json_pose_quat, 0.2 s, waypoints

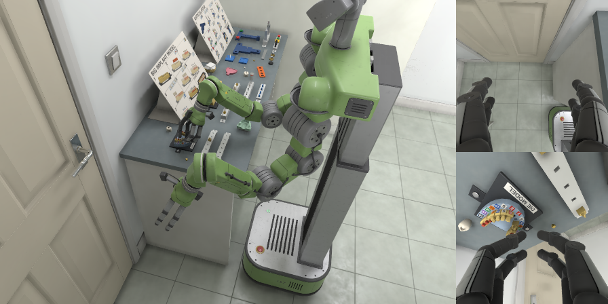R 555 44 76, 34 36 -87, -74 67 -1, 17, tips 18 -16 146, 18 16 147, -18 17 147, -18 -17 147. L 443 460 180, 46 0 -89, 0 -100 0, 126, tips 18 74 147, 18 -74 147, -18 -74 147, -18 74 147. Base. Camera 134 1037 1085, 16 -68 -71, -97 -26 3
{"right": {"position": [0.555, 0.044, 0.076], "rotation": [0.236, -0.392, 0.884, 0.101], "gripper": 0.017, "thumb": [0.018, -0.016, 0.146], "index": [0.018, 0.016, 0.147], "middle": [-0.018, 0.017, 0.147], "ring": [-0.018, -0.017, 0.147]}, "left": {"position": [0.443, 0.460, 0.180], "rotation": [0.001, 0.971, -0.001, 0.237], "gripper": 0.126, "thumb": [0.018, 0.074, 0.147], "index": [0.018, -0.074, 0.147], "middle": [-0.018, -0.074, 0.147], "ring": [-0.018, 0.074, 0.147]}, "base": [0.000, 0.000, 0.000]}

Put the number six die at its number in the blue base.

{"right": {"position": [0.533, 0.056, 0.077], "rotation": [0.225, -0.466, 0.846, 0.126], "thumb": [0.019, -0.016, 0.146], "middle": [-0.018, 0.016, 0.147]}}
